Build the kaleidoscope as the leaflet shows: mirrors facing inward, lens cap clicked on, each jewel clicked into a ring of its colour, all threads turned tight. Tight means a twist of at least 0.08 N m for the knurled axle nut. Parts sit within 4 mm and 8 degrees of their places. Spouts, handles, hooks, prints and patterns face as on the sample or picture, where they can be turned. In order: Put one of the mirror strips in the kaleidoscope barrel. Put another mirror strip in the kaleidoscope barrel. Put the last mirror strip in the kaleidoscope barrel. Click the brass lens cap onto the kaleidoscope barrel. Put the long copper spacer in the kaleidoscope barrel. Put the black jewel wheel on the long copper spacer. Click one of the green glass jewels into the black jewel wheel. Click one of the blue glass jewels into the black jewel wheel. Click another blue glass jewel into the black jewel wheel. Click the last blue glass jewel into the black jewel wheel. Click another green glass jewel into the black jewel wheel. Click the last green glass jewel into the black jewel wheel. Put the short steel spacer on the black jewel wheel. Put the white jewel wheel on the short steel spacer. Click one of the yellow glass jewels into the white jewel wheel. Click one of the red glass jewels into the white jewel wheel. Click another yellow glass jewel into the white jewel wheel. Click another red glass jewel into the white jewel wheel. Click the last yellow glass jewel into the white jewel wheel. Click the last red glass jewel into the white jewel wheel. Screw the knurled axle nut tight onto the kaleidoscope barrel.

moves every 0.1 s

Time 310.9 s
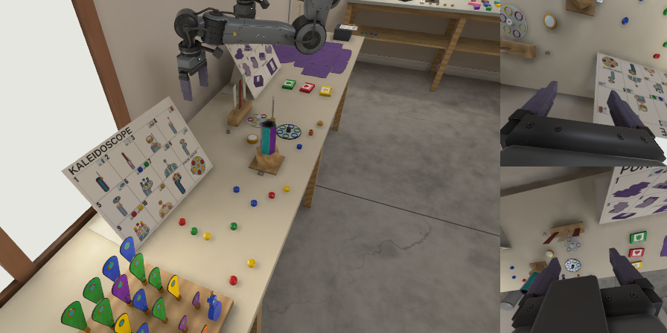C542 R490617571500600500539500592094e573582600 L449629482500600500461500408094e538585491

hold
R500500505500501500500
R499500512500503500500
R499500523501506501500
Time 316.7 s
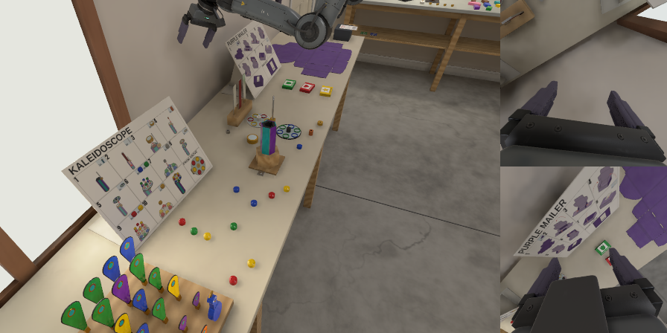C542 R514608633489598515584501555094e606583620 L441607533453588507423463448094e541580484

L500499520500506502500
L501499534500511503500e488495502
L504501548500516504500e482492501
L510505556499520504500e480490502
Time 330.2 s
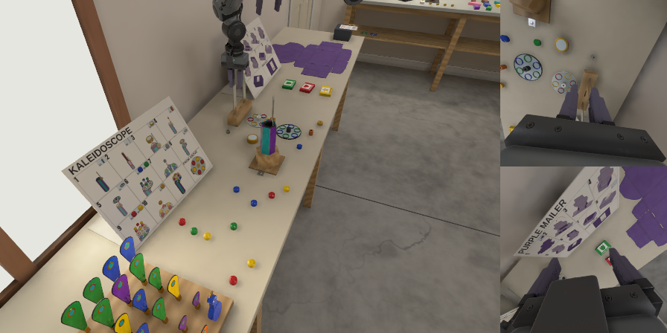C542 R514608633489598515584501555094e606583620 L480648528500600500406500533024e496534471

L489503530500505500500
L494502519500503500500
L497501509
L499500503500501500500
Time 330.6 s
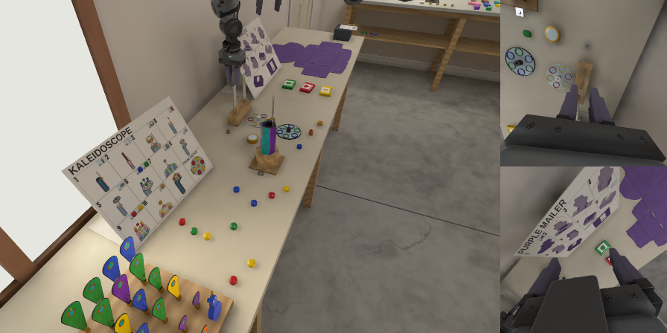C542 R515608633489598515584501555094e606583620 L477649538500600500408500538024e495535481

hold
hold
L499506499
L498512498
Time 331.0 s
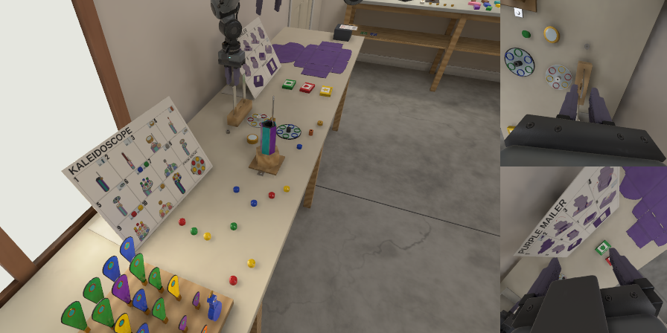C542 R514608633489598515584501555094e606583620 L476650537500600500408500539024e495536481

L499513499
L500510500
L500505500
hold
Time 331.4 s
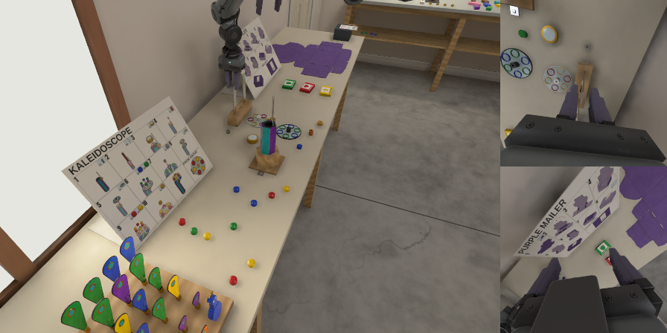C542 R515608633489598515584501555094e606583620 L476654537500600500408500539024e496538483

L499500500
L500500500500500500476
L500500500
hold
hold
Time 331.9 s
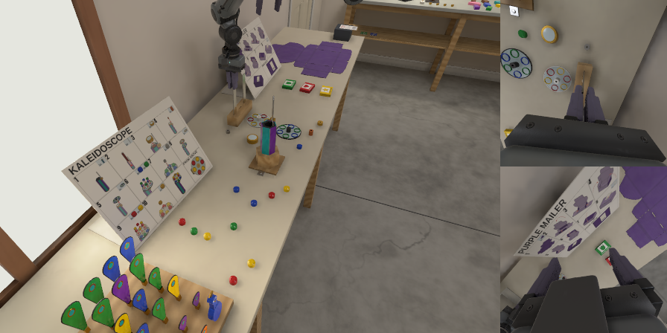C542 R515608633489598515584501555094e606583620 L476654537500600500408500539003e496538483

hold
hold
L500495500
L500487500
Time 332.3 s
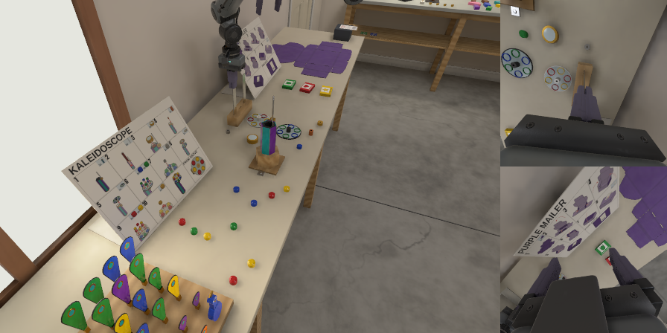C542 R515608633489598515584501555094e606583620 L476653537500600500408500539002e496538483

L499475500
L500462500
L502453496500501500500
L504451489500502500500e493471476
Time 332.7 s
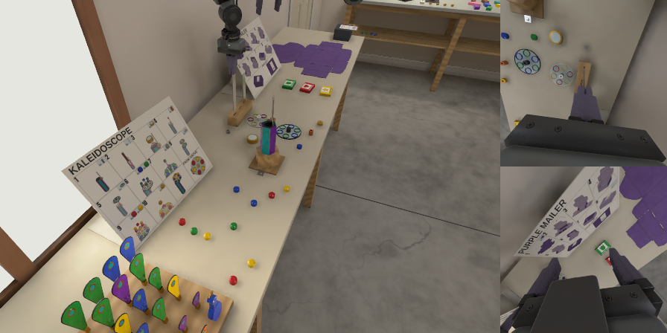C542 R514608633489598515584501555094e606583620 L477635536500600500408499540002e493530476

L509455479500504500500
L515463469500507499500
L519472461499510499500
L521478457500511499500
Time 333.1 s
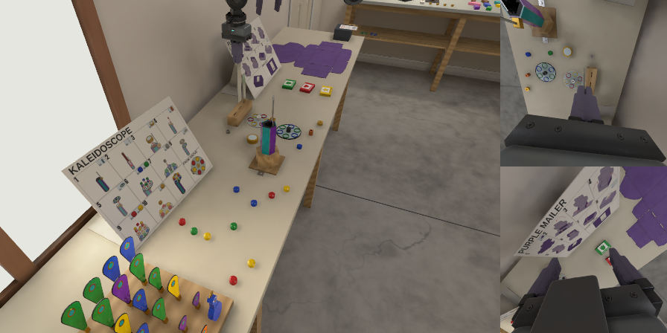C542 R514608633489598515584501555094e606583620 L482621524500600500413500549002e494519459

L521482455500510500500
L522485454500510500500
L522487454500511499500
L522489453500510499500
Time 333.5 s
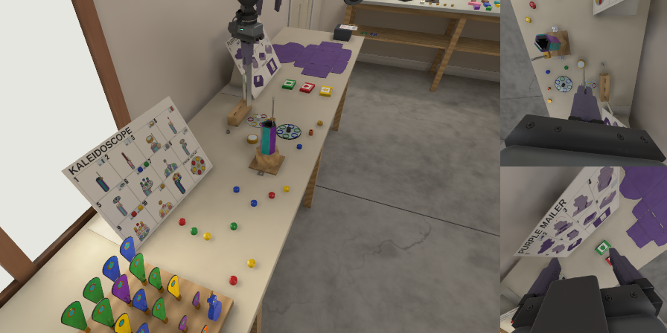C542 R515608633489598515584501555094e606583620 L493613501500600501423500564002e504513438

L522490453499510500500
L522490453499511500500
L522489454500510500500
L521490456500509500500
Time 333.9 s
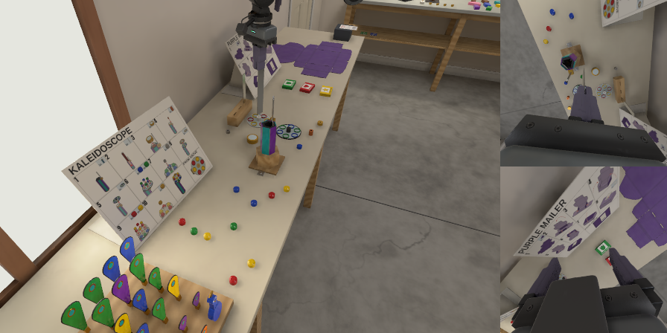C542 R514608633489598515584501555094e606583620 L503608480500600500434500575002e521508419

L517494464500508500500
L511499476500506500500
L506503487
L502505495
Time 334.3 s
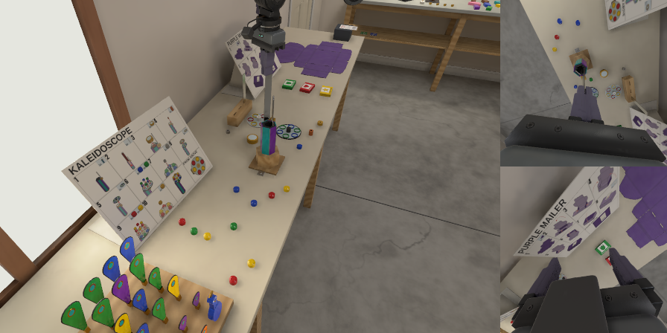C542 R515608633489598515584501555094e606583620 L507608471500600500439500579002e534505411

L500504499
L500503501
hold
L500501500
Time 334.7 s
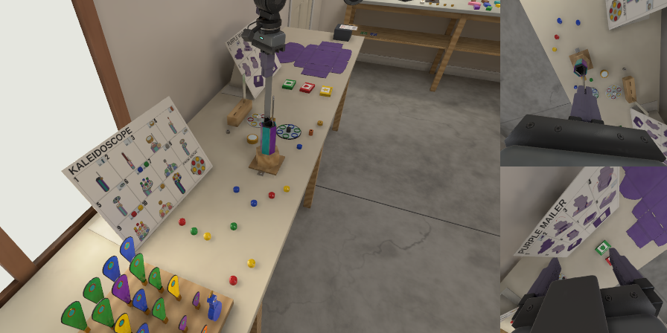C542 R515608633489598515584501555094e606583620 L507609471500600500439500579002e533505411

hold
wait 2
L500503500
L500506499
L500507499
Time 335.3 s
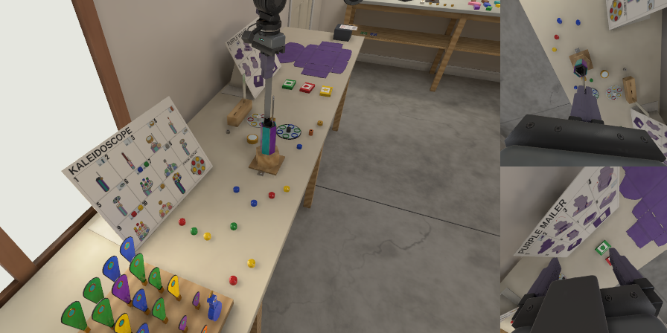C542 R515608633489598515584501555094e606583620 L507611471500600500439500579002e533506411

L500505500
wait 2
L500500500
hold
L500501500
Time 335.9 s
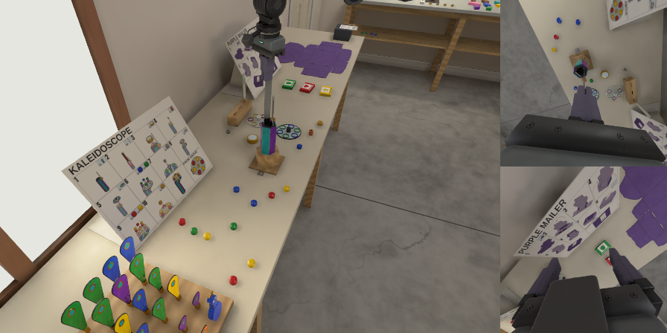C542 R515608633489598515584501555094e606583620 L507612471500600500439500579002e532506412

L500507500
L500515500
L500524500
L499532500
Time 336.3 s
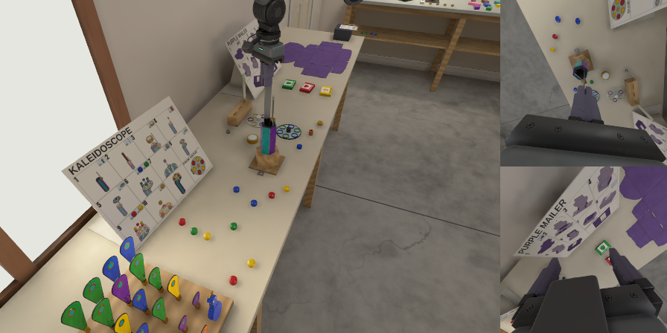C542 R515608633489598515584501555094e606583620 L507619471500600500439500579002e530508413

L500536501
L500537501e483512513
L500538500e482513515
L499537500
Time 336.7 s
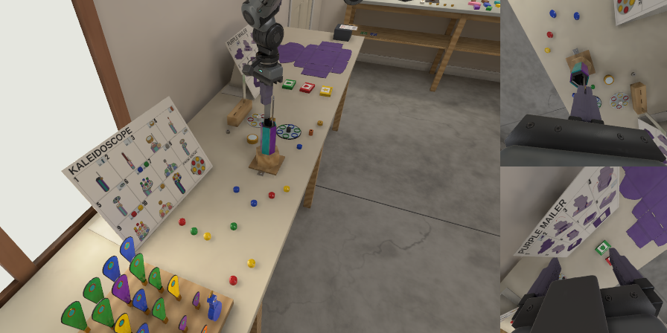C542 R515608633489598515584501555094e606583620 L507633471500600500439500579002e522514419

L500536500
L500533500
L500526500
L500517500500500500510
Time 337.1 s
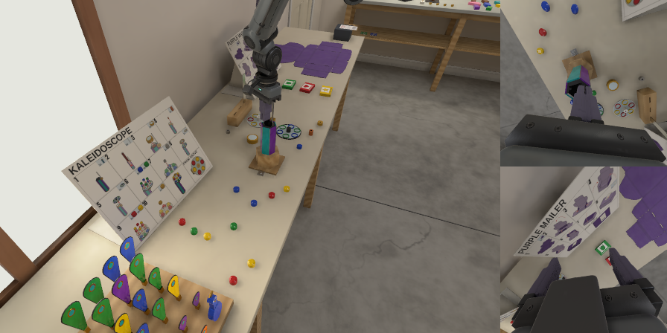C542 R515608633489598515584501555094e606583620 L507649471500600500439500579002e517521425

L500508500
hold
hold
L501499500
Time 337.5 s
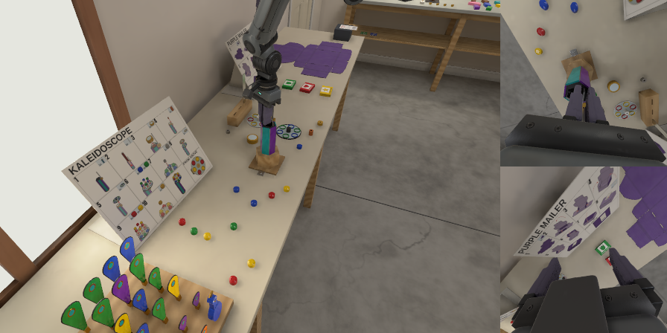C542 R514608633489598515584501555094e606583620 L507652471500600500439500579012e517522426

L500492500
L498485502
L492481513500498500500
L487481526500496500512
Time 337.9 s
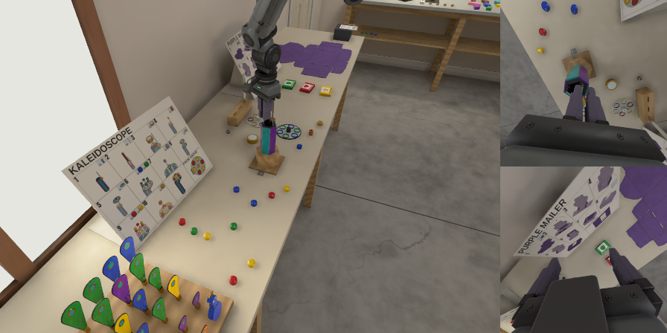C542 R515608633489598515584501555094e606583620 L505646473500600500438500579012e517520425

L481490536500494500500e479504522
L478499541500493500500
L476502545500493500500
L477503545500492499500
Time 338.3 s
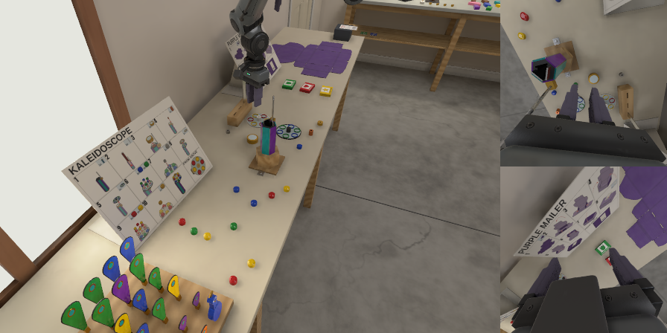C542 R514608633489598515584501555094e606583620 L497644488500600500432500573024e507523437

L477503545500492500500
L479503544500493500500
L483503545500493500500
L486503547500492500500e485510543
